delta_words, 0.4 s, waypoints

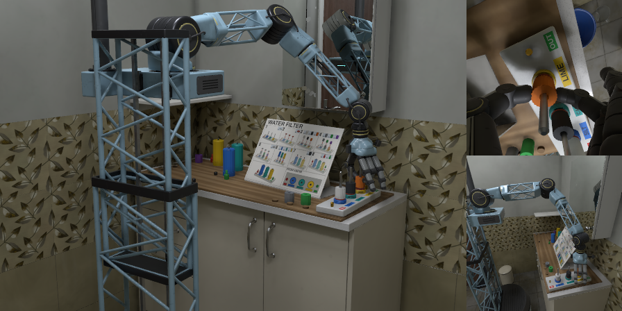R 498 547 2131, 5 100 3, 44 0 -90, 30, tips 0 -28 157, 30 95 176, 0 25 159, -30 108 170. Base. Camera 1493, 0 20 98, 100 0 0

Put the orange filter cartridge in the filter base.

R down 3 tipaway 0 close 15t500505498i500501500m500491497r500500500 B500500500
